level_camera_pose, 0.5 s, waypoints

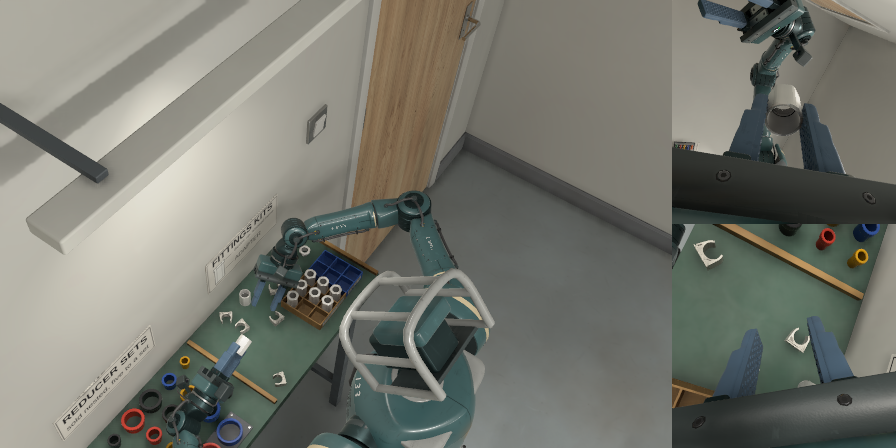R -58 1616 1002, -32 81 -48, -93 -37 0, 41. L -112 1565 837, 53 -34 77, -33 -93 -18, 29. Base. Camera 1764, 6 78 62, 100 -8 0
R486904500468581452407463500041 L472891459553466577467407482029 B500500500

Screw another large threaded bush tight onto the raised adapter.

R496915531487597480402484487041 L474891462552466578467407482024
